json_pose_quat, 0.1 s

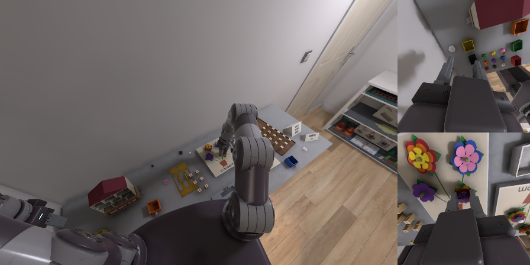R 462 -333 57, -1 1 -100, 24 -97 -1, 29. L 240 432 292, 0 0 -100, -28 -96 0, 48. Base. Head -17 50. Camera 16 -23 866, 62 -19 -76, -30 -96 0
{"right": {"position": [0.462, -0.333, 0.057], "rotation": [0.004, -0.993, -0.121, 0.005], "gripper": 0.029}, "left": {"position": [0.240, 0.432, 0.292], "rotation": [0.002, -0.990, 0.140, -0.002], "gripper": 0.048}, "base": [0.000, 0.000, 0.000], "head": [-0.300, 0.869]}

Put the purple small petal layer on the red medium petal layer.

{"right": {"position": [0.462, -0.333, 0.056], "rotation": [0.004, -0.993, -0.121, 0.004], "gripper": 0.027}, "left": {"position": [0.239, 0.432, 0.292]}, "head": [-0.298, 0.869]}
